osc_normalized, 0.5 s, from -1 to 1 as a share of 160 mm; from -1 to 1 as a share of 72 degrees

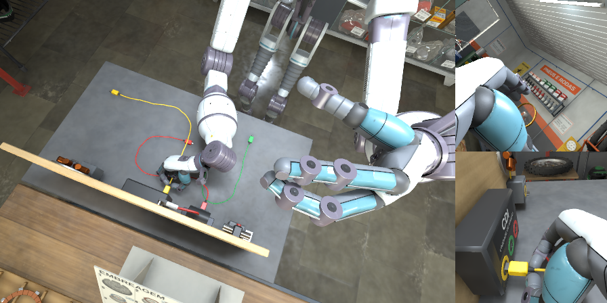R 842 -97 44, 56 -3 -83, -5 -100 0, 0, tips 23 43 133, 27 69 135, 9 56 79. L 786 142 708, 9 -99 6, -95 -10 -30, 119, tips 21 13 152, 30 -130 154, 6 -130 154. Camera 933 111 935, -33 -9 -94, -48 87 8

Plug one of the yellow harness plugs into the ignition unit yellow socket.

[0.035, 0.010, -0.001, 0.000, 0.000, 0.000, 1.00, 0.000, 0.000, 0.000, 0.000, 0.000, 0.000, 0.000, 0.000, 0.000, -0.033, -0.006, 0.030, 0.000, -0.003, 0.000, -1.00, 0.000, 0.000, 0.000, 0.000, 0.000, 0.000, 0.000, 0.000, 0.000]
